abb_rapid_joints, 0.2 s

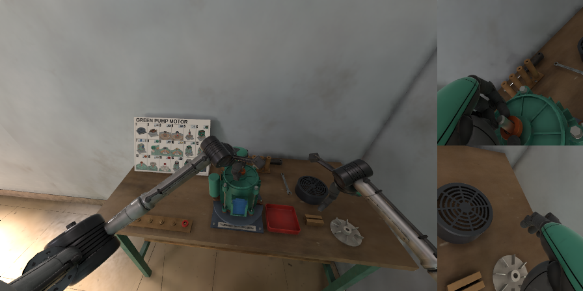R joints 23 40 -21 101 14 -93 69, 502 -352 147, -5 6 -100, 63 -77 -8, 96, tips 15 -37 106, 21 129 107, 3 130 108, -13 131 105, -30 124 84. L joints 43 19 -48 102 23 -73 36, 528 -25 232, 11 -15 -98, -93 33 -15, 14, tips 17 -25 107, 17 -65 108, 7 -44 67, -10 -42 60, -21 -40 54. Torso joints 335. Base. Camera 108 10 648, 81 9 -59, 11 -99 0
T_ROB_R: MoveAbsJ [22.8,40.1,-20.6,100.6,14.2,-93.4,69.1], vmax, fine, tool0;
T_ROB_R: g_MoveTo 96.0;
T_ROB_R: Set_thumb [15.3,-36.7,106.4];
T_ROB_R: Set_index [21.0,129.2,107.3];
T_ROB_R: Set_middle [3.5,130.1,108.0];
T_ROB_R: Set_ring [-12.7,130.7,104.6];
T_ROB_R: Set_little [-30.4,124.4,84.2];
T_ROB_L: MoveAbsJ [42.8,18.7,-47.6,102.2,22.9,-72.7,35.8], vmax, fine, tool0;
T_ROB_L: g_MoveTo 14.2;
T_ROB_L: Set_thumb [16.8,-25.4,107.4];
T_ROB_L: Set_index [17.4,-65.4,108.1];
T_ROB_L: Set_middle [6.5,-43.8,67.5];
T_ROB_L: Set_ring [-9.6,-41.9,60.0];
T_ROB_L: Set_little [-21.1,-40.1,54.4];
Set_torso [335.0];
Set_base [0.0,0.0,0.0];

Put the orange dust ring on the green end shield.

T_ROB_R: Set_thumb [15.3,-36.4,105.5];
T_ROB_R: Set_index [20.9,129.3,107.3];
T_ROB_R: Set_middle [3.5,130.2,108.0];
T_ROB_R: Set_ring [-12.6,130.9,104.5];
T_ROB_R: Set_little [-30.3,125.4,83.0];
T_ROB_L: MoveAbsJ [42.8,18.7,-47.7,102.2,22.9,-72.7,35.8], vmax, fine, tool0;
T_ROB_L: g_MoveTo 0.0;
T_ROB_L: Set_thumb [16.5,-26.6,106.0];
T_ROB_L: Set_index [17.8,-60.4,106.2];
T_ROB_L: Set_middle [6.5,-43.8,66.9];
T_ROB_L: Set_ring [-9.6,-41.9,59.4];
T_ROB_L: Set_little [-21.1,-40.1,53.5];
Set_base [-0.1,0.0,0.0];
